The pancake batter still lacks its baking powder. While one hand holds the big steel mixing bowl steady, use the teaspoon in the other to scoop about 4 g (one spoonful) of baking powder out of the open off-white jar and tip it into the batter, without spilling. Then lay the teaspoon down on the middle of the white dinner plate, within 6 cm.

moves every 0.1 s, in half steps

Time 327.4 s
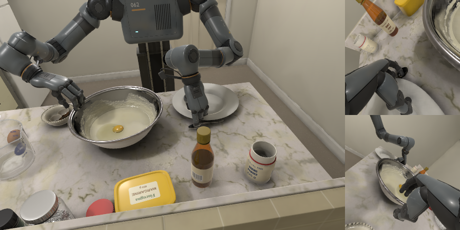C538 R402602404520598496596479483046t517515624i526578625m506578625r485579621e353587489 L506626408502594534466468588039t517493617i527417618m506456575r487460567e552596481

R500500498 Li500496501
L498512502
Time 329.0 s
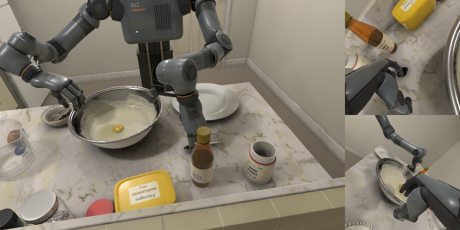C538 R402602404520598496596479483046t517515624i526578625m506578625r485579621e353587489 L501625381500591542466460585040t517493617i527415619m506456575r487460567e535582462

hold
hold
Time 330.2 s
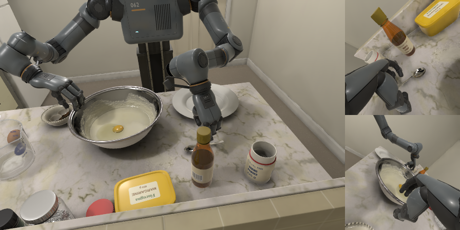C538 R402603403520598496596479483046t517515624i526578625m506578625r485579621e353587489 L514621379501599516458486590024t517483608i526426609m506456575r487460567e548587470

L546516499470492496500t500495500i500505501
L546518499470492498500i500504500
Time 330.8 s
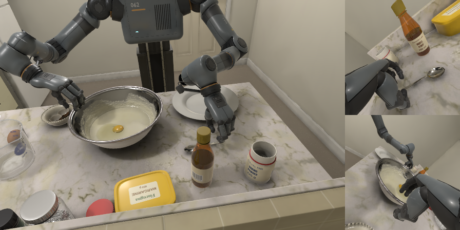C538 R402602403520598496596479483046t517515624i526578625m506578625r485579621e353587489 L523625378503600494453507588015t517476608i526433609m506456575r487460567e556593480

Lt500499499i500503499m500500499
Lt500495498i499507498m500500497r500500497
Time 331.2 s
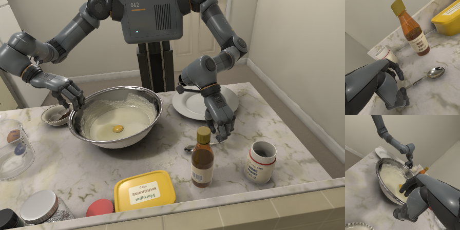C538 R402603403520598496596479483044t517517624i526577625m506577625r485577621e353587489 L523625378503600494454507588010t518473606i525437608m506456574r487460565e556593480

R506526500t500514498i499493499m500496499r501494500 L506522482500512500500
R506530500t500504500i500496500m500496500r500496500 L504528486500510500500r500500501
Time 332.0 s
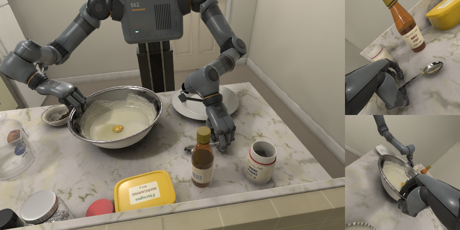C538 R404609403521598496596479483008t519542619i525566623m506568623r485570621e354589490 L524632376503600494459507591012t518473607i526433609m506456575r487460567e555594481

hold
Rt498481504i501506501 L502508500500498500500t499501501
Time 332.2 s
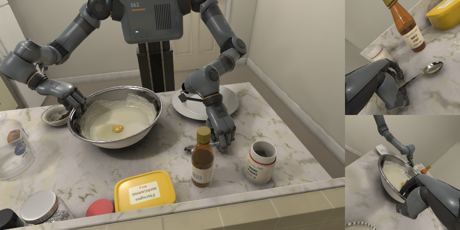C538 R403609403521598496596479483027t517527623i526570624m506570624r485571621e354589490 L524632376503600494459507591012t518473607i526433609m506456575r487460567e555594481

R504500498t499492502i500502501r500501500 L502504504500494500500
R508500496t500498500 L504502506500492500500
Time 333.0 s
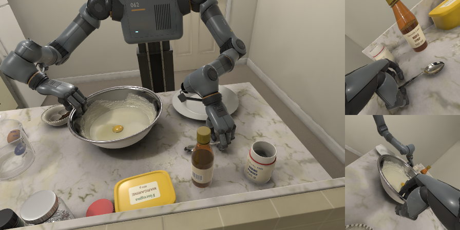C538 R404609403521598496596479483025t517526623i525566625m506568624r486568621e354589489 L524632377503600494455507589008t517471608i525437609m506456575r487460567e555594481

Rt500503500i500496500m500496500r500495500 Li500505500
Rt500503500i499495500m500496500r500498500 Lt500498500i500505500
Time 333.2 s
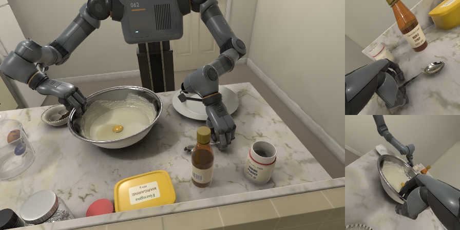C538 R404609403521598496596479483021t517527623i525564625m506566624r486566621e354589489 L524632377503600494455507589005t517469607i525439609m506456575r487460567e555594481

Rt500503500i499495500m500496500r500501500 Li500505500
Rt500503500i500499500m500495500r500501500 Lt500498500i500505500
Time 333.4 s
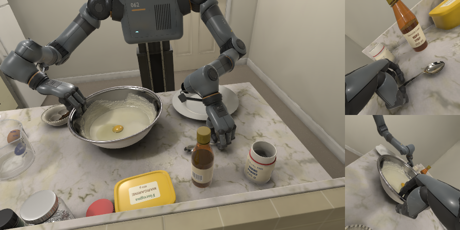C538 R404609403521598496596479483018t517529623i525563625m506564625r486567621e354589489 L524632377503600494455507589002t518468607i525443609m506456575r487460567e555594481

Rt500503500m500501500 Lt500498500i500505500
R498502500t500504500 Lt500497500i500505500
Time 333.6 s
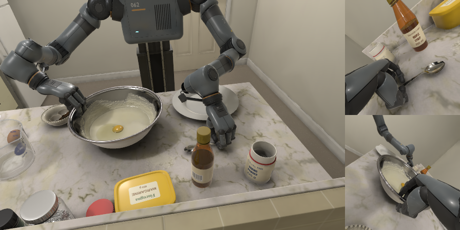C538 R404609403521598496596479483017t517531623i525563625m506564625r486567621e354589489 L524632377503600494455507589000t518467607i525446609m506456575r487460567e555594481

Lt500496501i500505500
Rt500503501 L500500500t500496501
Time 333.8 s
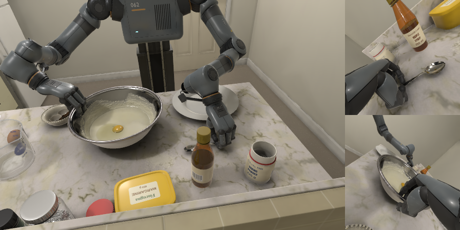C538 R404609403521598496596479483015t517533623i525564625m506566625r486567621e354589489 L524632377503600494455507589000t517466608i524447610m506456575r487460567e555594481

Rt500503501 Lt500499499i500502498
Rt500504500 Lt501497498i500503497m500500497r500500497
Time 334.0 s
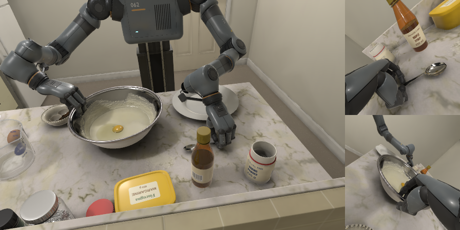C538 R404609403521598496596479483014t517534624i525564625m506566625r486567621e354589489 L524632377503600494455507589000t517466608i524447609m506456575r487460567e555594481

Rt500506500
Rt500506500 L500502500t501495498i500504498m500500497r500500497
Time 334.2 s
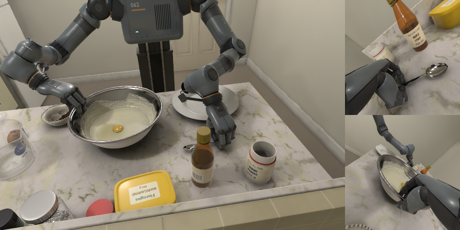C538 R404609403521598496596479483010t517538624i525564625m506566625r486567621e354589489 L524632377503600494455507589000t517466607i524448608m506456572r487460564e555594481

Rt500505500 Lm500500497r500500497
Rt500502498i500497499m500499499r500499500
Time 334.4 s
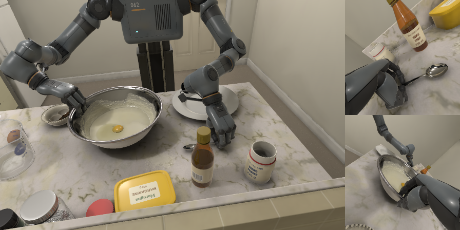C538 R404609403521598496596479483009t517539624i525564625m506566625r486567621e354589489 L524632377503600494455507589000t517466607i524448609m506456570r487460562e555594481

Rt501506497i500494498m500497499r500498499 Lm500500497r500500497
Rt501508497i499493498
Rm500497499
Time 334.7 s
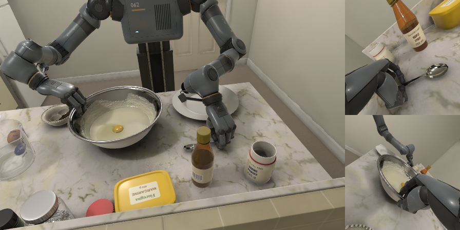C538 R404609403521598496596479483006t517541623i525563625m506565624r486566621e354589489 L524632377503600494455507589000t517466607i524448609m506456568r487460560e555594481

Rt500506498
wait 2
L500494500
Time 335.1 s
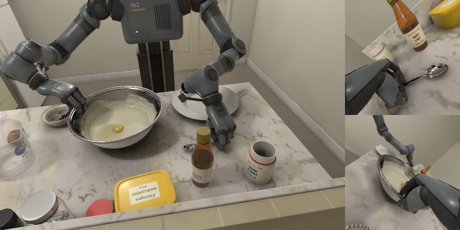C538 R404609403521598496596479483006t517541623i525563625m506565624r486566621e354590489 L524632377503600494455507589000t517466607i524448609m506456568r487460560e555594481

L500488500e506492496
L500478498m500500499r500499499
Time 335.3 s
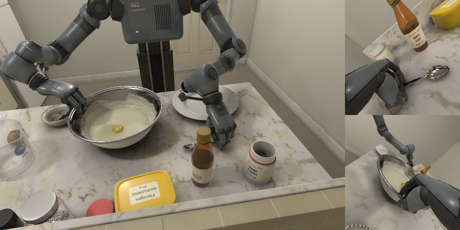C538 R404609403521598496596479483006t517541623i525563625m506564624r486566621e354590490 L524631377503600494455507589000t517466608i524448608m506456568r487460560e556594481

L500470498t501494497i500504498m500500498
L504454496
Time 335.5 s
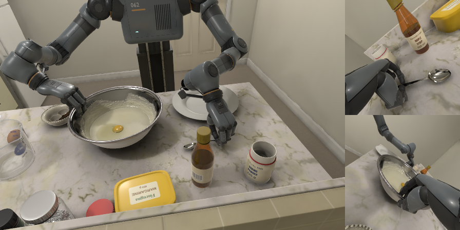C538 R404609403521598496596479483006t517541623i525563625m506564624r486566621e354590490 L525628376503600494455507589000t517466608i524448608m506456567r487459559e556593480

L506438492i500504499m500500497r500499498
L508428490t502496498i500503499m500499499r500499499
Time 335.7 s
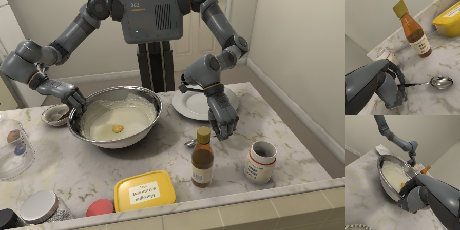C538 R404609403521598496596479483006t517541623i525563625m506564624r486566621e354590490 L525621376503600494455507589000t516465607i524449608m506456566r487458559e557591479

L508430492
L506444494
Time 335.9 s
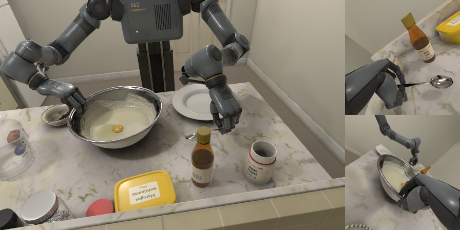C538 R404609403521598496596479483006t517541623i525563625m506564624r486566621e354590490 L526614375503600494455507589000t517466608i524449609m506455565r487458558e557588477

L504464496m500500501r500501501
L502482498
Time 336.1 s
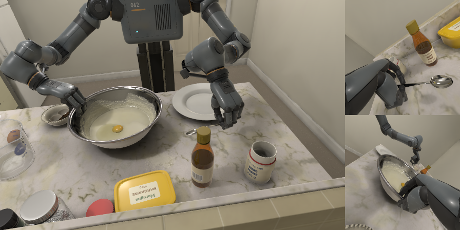C538 R404609403521598496596479483006t517541623i525562625m506564624r486566621e354590489 L527609374503600494456507589000t517466608i524449609m506455566r487458558e557587476

hold
L500500500
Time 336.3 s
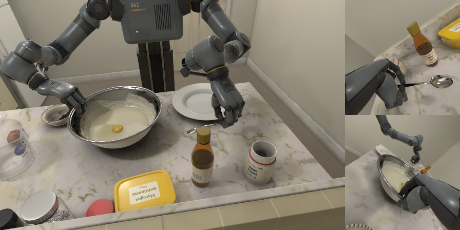C538 R404609403521598496596479483006t517541623i525562625m506564624r486566621e354590490 L527609374503600494455507589000t517466608i524449609m506455566r487459559e557587476

Le504494498
hold
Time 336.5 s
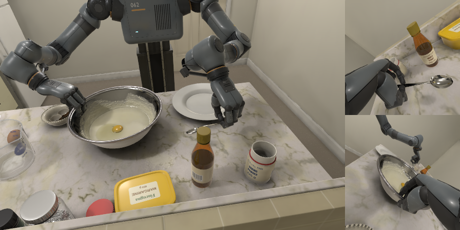C538 R404609403521598496596479483006t517540623i525562624m506564624r486566621e354590490 L527609374503600494455507589000t517466608i524449609m506455566r487459559e558586476

hold
L506484494500500494500
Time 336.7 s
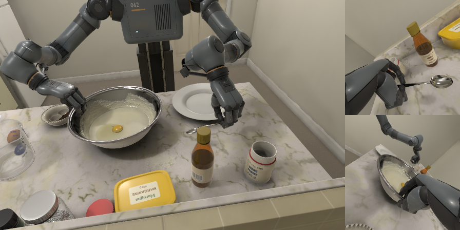C538 R404609403521598496596479483006t517540623i525562624m506564624r486566621e354590490 L527609374503600494455507589000t517466608i524449609m506455566r487459559e558586476

L514468488500504488500
L520448478498506480500
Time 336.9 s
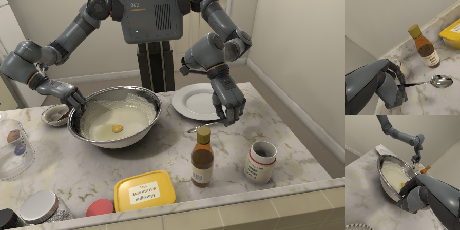C538 R404609403521598496596479483006t517540623i525562624m506564624r486566620e354590490 L528605373508600494457509590000t517466608i524449609m506455566r487459559e558584474

L526434472498508472500
L528424468498510468500
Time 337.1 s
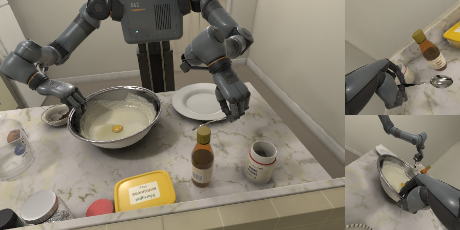C538 R404609403521598496596479483006t517540623i525562624m506564624r486566620e354590490 L531598369518598493461514591000t517466608i524449609m506455566r487459559e558579471

L528422466498512468500
L526430466498512468500
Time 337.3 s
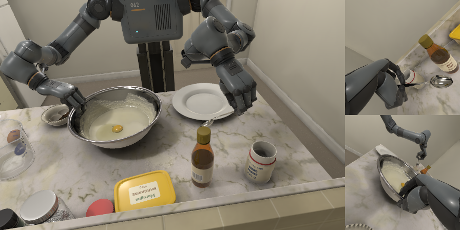C538 R404609403521598496596479483006t517540623i525562624m506564624r486566620e354590490 L535590366529595491467519593000t517466608i524449609m506455566r487459559e557574467

L529438464496510466500
L531446464496512466500
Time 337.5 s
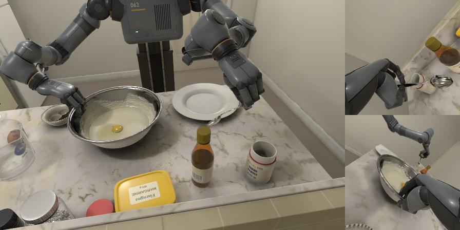C538 R404609403521598496596479483006t517540623i525562624m506564624r486566620e354590490 L538583361541591489474523594000t517466608i524449609m506455566r487459559e557569465

L531454462498512468500e500460486
L533464460498512468500
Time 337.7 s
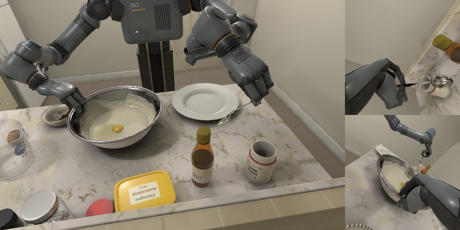C538 R404609403521598496596479483006t517540623i525562624m506564624r486566620e354590490 L542577357552585487481526595000t517466608i524449609m506455566r487459559e556565463

L533472460498512468500
L533478460498512466500
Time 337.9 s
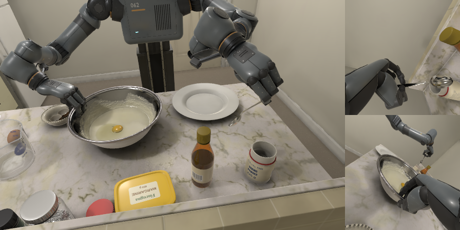C538 R404609403521598496596479483006t517540623i525562624m506564624r486566620e354590489 L546574353561578484489528595000t517466608i524449609m506455566r487459559e556562462

L531480460498514466500
L529484460498514468500
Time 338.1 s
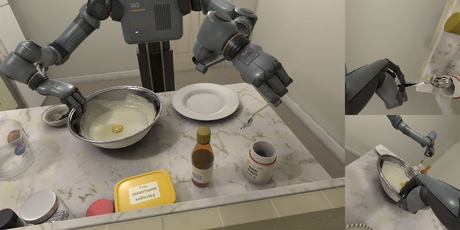C538 R404609403521598496596479483006t517540623i525562624m506564624r486566620e354590489 L550571348570569480498530595000t517466608i524449609m506455566r487459559e555560461

L529488462498512468500
L522498468496512468500
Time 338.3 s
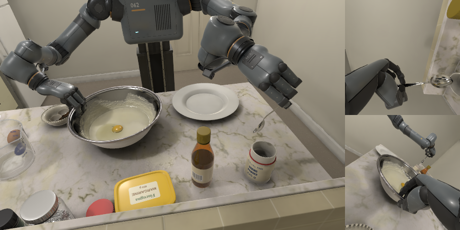C538 R404609403521598496596479483006t517540623i525562624m506564624r486566620e354590489 L553569343577560477506530595000t517466608i524449609m506455566r487459559e554558460

L514512478496510472500
Rt501506498 L504524490494506480500
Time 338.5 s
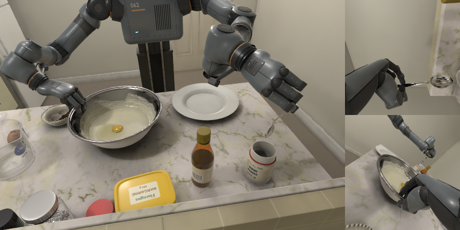C538 R404609403521598496596479483006t517540623i525562624m506564624r486566620e354590489 L555570341582550473513530595000t517466608i524449609m506455566r487459559e553559459

L496528500494502488500
L496518504496500494500
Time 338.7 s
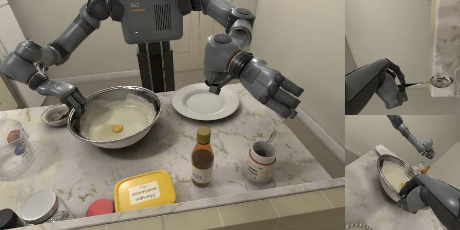C538 R404609403521598496596479483006t517540623i525562624m506564624r486566620e354590489 L555573340584546471515531594000t517466608i524449609m506455566r487459559e553561460

hold
hold
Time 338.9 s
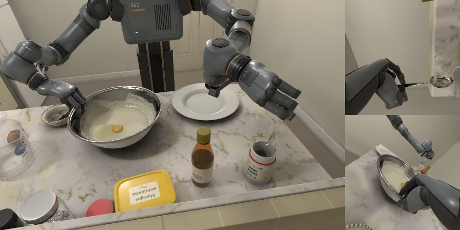C538 R404609403521598496596479483006t517540623i525562624m506564624r486566620e354590489 L554574341585545471515532594000t517466608i524449609m506455566r487459559e553561460

hold
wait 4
L502518502500498498500
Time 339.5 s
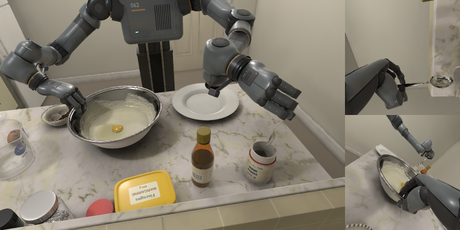C538 R404609403521598496596479483006t517540623i525562624m506564624r486566620e354590489 L554574341585545471515532594000t517466608i524449609m506455566r487459559e553561460

L504536502
L502552500500496496500e490514502
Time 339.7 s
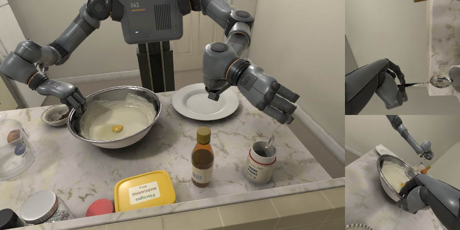C538 R404609403521598496596479483006t517540623i525562624m506564624r486566620e354590489 L555577341585544472515531594000t517466608i524449609m506455566r487459559e552563460

L502560500500496496500
L502558500
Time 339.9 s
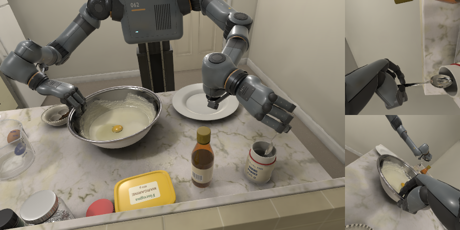C538 R404609403521598496596479483006t517540623i525562624m506564624r486566620e354589490 L555584341587542473514531594000t517466608i524449609m506455566r487459559e551564460

L502552500502498500500
L500544500
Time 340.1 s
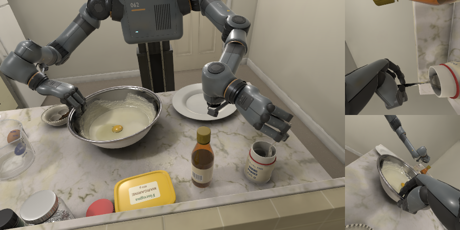C538 R404609403521598496596479483006t517540623i525562624m506564624r486566620e354590490 L555590341587542474513531594000t517466608i524449609m506455566r487459559e549567460

L500538500502500502500
L500536500502500504500
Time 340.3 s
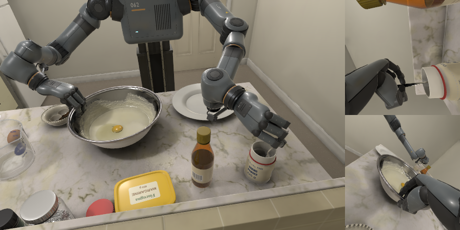C538 R404609403521598496596479483006t517540623i525562624m506564624r486566620e354590490 L555594341587543474513530594000t517466608i524449609m506455566r487459559e548568460

L502534500502500506500
L502528500506500510500
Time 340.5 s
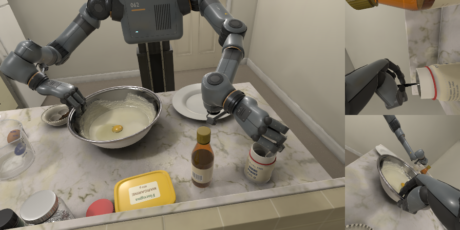C538 R404609403521598496596479483006t517540623i525562624m506564624r486566620e354590490 L555598341586545475512530595000t517466608i524449609m506455566r487459559e547570460

L500518500510500516500
L502506500512500522500
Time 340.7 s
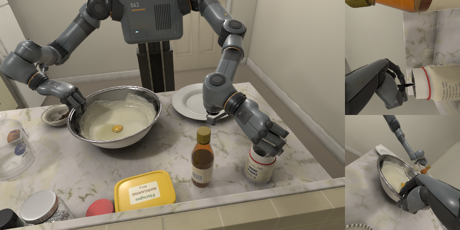C538 R404609403521598496596479483006t517540623i525562624m506564624r486566620e354590490 L555600341583551477510527596000t517466608i524449609m506455566r487459559e547570460

L506498498514500524500
L516490494514498528500
